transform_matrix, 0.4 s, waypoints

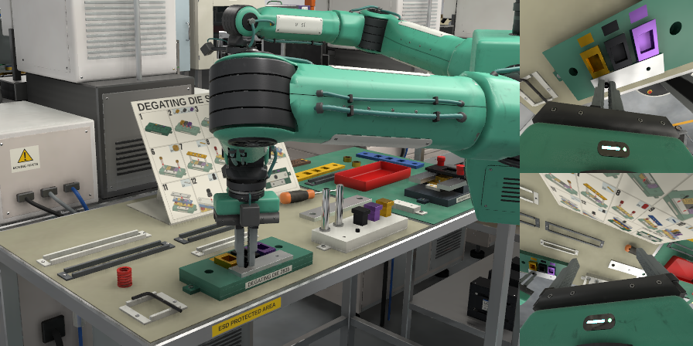R 646 -248 243, -1 0 -100, 0 -100 0, 110. L 512 148 50, 0 0 -100, -89 -46 0, 8. Base. Camera 181 1216 522, 27 -93 -27, -96 -28 1
right matrix: 1.000 0.000 -0.009 0.646 0.000 -1.000 0.002 -0.248 -0.009 -0.002 -1.000 0.243; gripper: 0.110
left matrix: 0.459 -0.889 0.002 0.512 -0.889 -0.459 0.004 0.148 -0.002 -0.004 -1.000 0.050; gripper: 0.008
base: 0.000 0.000 0.000

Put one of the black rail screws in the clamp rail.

right matrix: 1.000 -0.001 -0.002 0.646 -0.001 -1.000 0.000 -0.248 -0.002 0.000 -1.000 0.243
left matrix: 0.704 -0.711 0.007 0.512 -0.711 -0.704 0.007 0.149 0.000 -0.010 -1.000 0.051; gripper: 0.023
base: 0.000 0.000 0.001
